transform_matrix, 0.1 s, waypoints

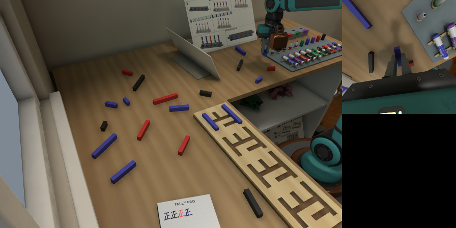R 510 -150 75, 0 0 -100, -73 -69 0, 13. Base. Camera 92 987 644, 51 -56 -66, -74 -67 -1
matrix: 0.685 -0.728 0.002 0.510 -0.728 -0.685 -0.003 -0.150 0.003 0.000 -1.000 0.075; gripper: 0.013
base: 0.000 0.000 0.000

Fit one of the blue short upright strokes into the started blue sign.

matrix: 0.534 -0.846 -0.005 0.486 -0.846 -0.534 0.000 -0.061 -0.002 0.004 -1.000 0.088; gripper: 0.000
base: 0.000 -0.001 0.001
